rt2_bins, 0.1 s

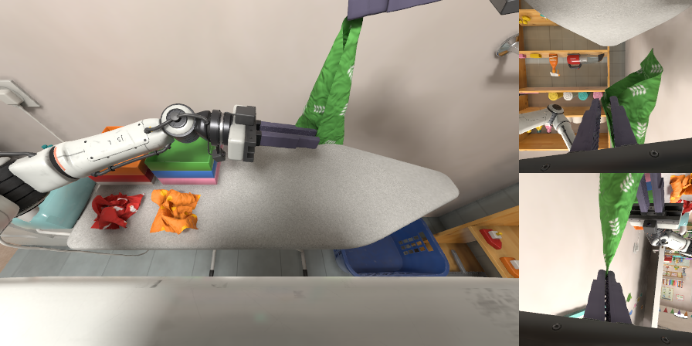R 449 -129 1285, 47 83 -31, -87 50 0, 3. L 411 -107 1086, 0 -99 -14, 99 2 -13, 17. Base. Head 0 55. Camera 142 0 1342, 57 0 -82, 0 -100 0

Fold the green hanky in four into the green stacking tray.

0 128 128 128 128 128 128 243 128 128 128 128 128 128 221 128 128 128 128 128
